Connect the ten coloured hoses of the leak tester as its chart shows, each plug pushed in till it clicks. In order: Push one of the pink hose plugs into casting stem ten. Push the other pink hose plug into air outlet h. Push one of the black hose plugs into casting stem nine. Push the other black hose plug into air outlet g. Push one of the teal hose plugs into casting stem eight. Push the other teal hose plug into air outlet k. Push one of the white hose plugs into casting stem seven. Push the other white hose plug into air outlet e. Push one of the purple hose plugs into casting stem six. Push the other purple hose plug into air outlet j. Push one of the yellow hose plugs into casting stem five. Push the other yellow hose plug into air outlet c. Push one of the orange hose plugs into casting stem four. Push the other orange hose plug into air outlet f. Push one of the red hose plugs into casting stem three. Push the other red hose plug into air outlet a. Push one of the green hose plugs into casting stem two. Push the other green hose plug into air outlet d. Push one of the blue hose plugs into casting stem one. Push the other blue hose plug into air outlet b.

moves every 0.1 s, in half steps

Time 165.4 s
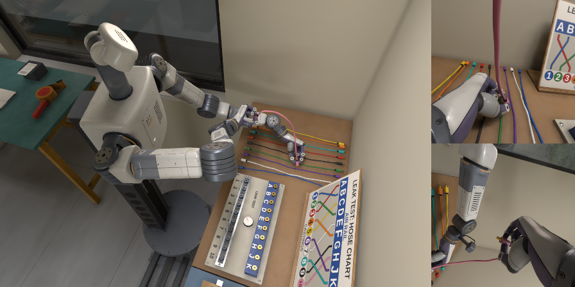C554 R529732449591539514493481598000t515537603i518559609m506545562r490543556l478542550e491664354 L577796433503565424401511505003t515467625i516441627m507456574r490460566l479461559e473750487

Lt501492497i502509497m500500499r500500499l500500499
Lt502486495i503514494m500500497r500500497l500500497
Lt502484494i503515494l501500497
Lt501484495i502516494m500500497r500500497
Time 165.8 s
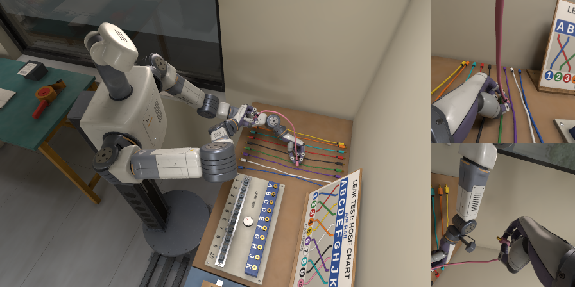C554 R529732449591539514493481598000t515537603i518559609m506545562r490543556l478542550e491664354 L577796433503565424401511505001t515466624i517442626m507456572r490460564l479461557e473750487

Lm500500497r500500497l501499497
Lm500500497
Lt502485495m500500497r500500497
Lm500500497r500500497l500500498
hold
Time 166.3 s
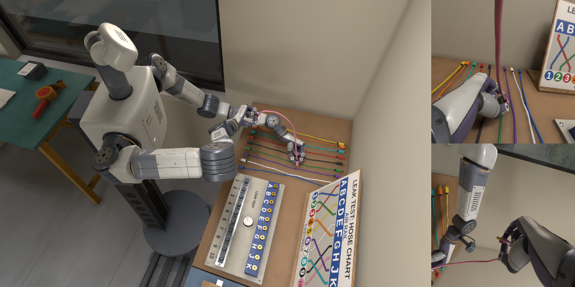C554 R529732449591539514493481598000t515537603i518559609m506545562r490543556l478542550e491664354 L577796433503565424401511505001t515466624i516442626m507456567r490460559l479460553e473750487

Lm500500497r500499497l500499498
hold
R500504494 L500494500
R499512477498502499500e500522473 L500472500m500499498r499499499l500499499
R497522455496504499500e497540446 L497446495501502498500
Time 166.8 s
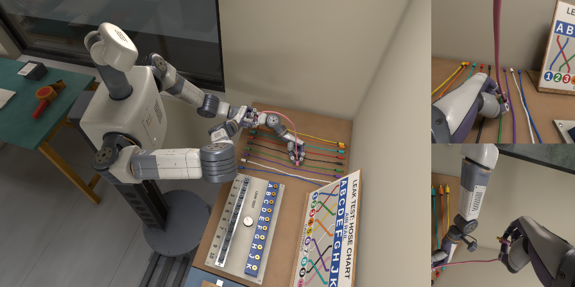C554 R529733447591539514493481598000t515537603i518559609m506545562r490543556l478542550e491666352 L577794433503565424401511505001t515466624i516442626m507456564r490459557l479459552e473750487

R498532429493504496500e489562418 L485424468507508498500
R497540409492506493500e483550413 L470414437514518496500r500498499
R496548393491506492500e476538418 L459412408521526497500
R496552387490508494500e466544411 L451422393525534496500e529480491
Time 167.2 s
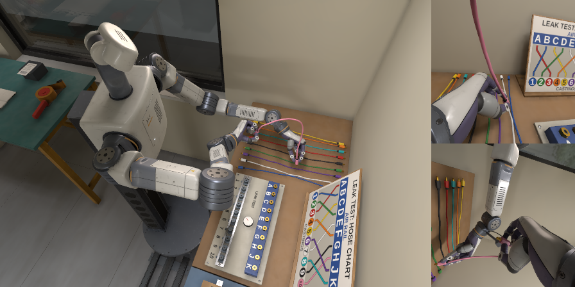C554 R529740431593536508496486599000t515537603i518559609m506545562r490543556l478542550e488675336 L572779423498571430402512516002t515466624i516442626m507455563r490457556l478458551e473750491

R496556384488508492500e452564394 L444440379530538497500
R496556384490508494500e439574390 L441456373531540495500e548466467
R494552388490508494500e430570398 L439468369531540495500e552458456
R496546395490508494500e431554415 L443476378528538495500e548456446
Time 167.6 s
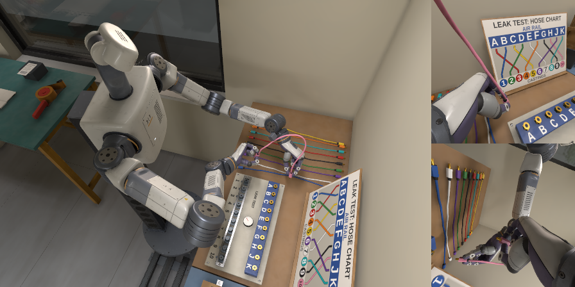C554 R528751408595533501501493600000t515537603i518559609m506545562r490543556l478542550e477688316 L560770399484584448410509542002t515465624i516442626m507455563r490457556l478458551e481744485

R496544408492506493500e432550429 L448482390527534497500
R498538421492506493500e440536441 L454482404522530496500
R497532434493506496500e450526456 L461484420518524497500
R498524448494504498500e461518468 L470488437515518498500
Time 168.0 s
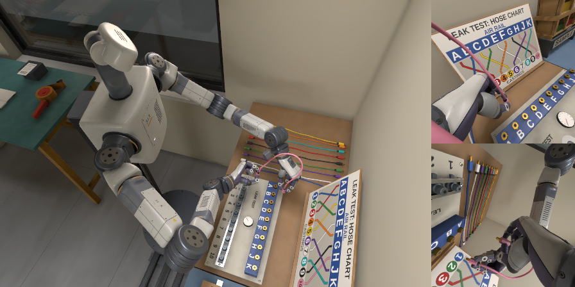C554 R527758392596529495505499600000t515537603i518559609m506545562r490543556l478542550e465695304 L550767380477591466421503561002t515465624i516442626m507455563r490457556l478458551e488737472

R500514470 L484494464508510499500
R499506489
hold
hold
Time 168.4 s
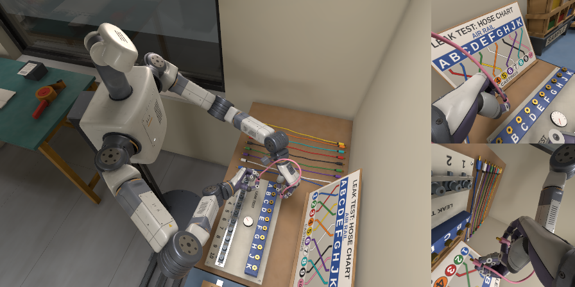C554 R527760388596528494506500600000t515537603i518559609m506545562r490543556l478542550e462697301 L548766376476593471424500565002t515465624i516442626m507455563r490457556l478458551e489735468

hold
B500500499
B500500491
B500500476
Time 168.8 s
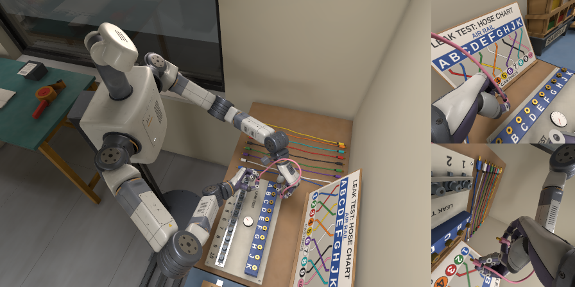C554 R527760387596528493507500600000t515537603i518559609m506545562r490543556l478542550e461697301 L548766375476593471424501565002t515465624i516442626m507455563r490457556l478458551e489735467

B500500458
R500500497 B500500444
B500500435
B500500432
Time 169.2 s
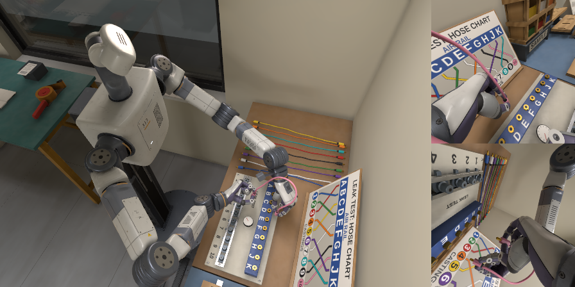C554 R522760372594528482519500598000t515537603i518559609m506545562r490543556l478542550e443697293 L541766357472593474433501574002t515465624i516442626m507455563r490457556l478458551e495735454

B500500434
B500500444
B500500458
B500500476
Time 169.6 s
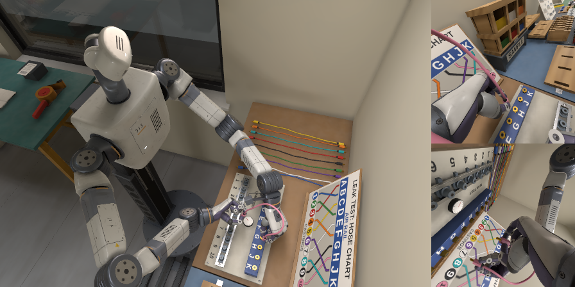C554 R509760349589528465537500593000t515537603i518558609m506545562r490543556l478542550e421697288 L526766331468593480448500585002t515465624i516442626m507455563r490457556l478458551e498735437

hold
hold
hold
hold
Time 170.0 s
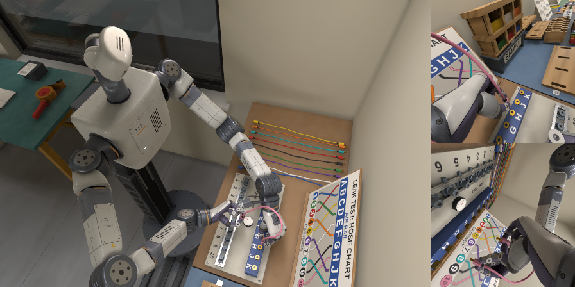C554 R509760348589528463538500592000t515537603i518558609m506545562r490543556l478542550e419697287 L525766330468593480449501586002t515465624i516442626m507455563r490457556l478458551e499735436

hold
hold
hold
R474516472500510500500 L496510505
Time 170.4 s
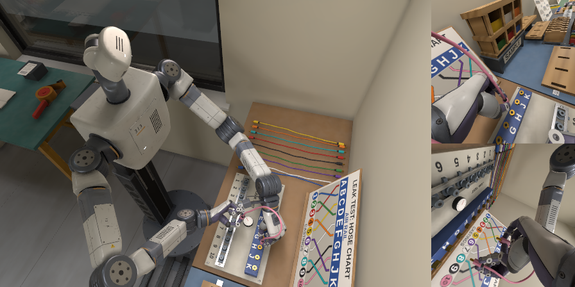C554 R509760348589528463538500592000t515537603i518558609m506545562r490543556l478542550e419697287 L524766330468593480449501586002t515465624i516442626m507455563r490457556l478458551e498735436

R448534444500522500500e433536486 L492522506
R426548424500530500500t502510496i503485490 L490530505
R426546421498530499500t502509497i503486491 L493526499
R432544426498528499500 L496526499503500500500
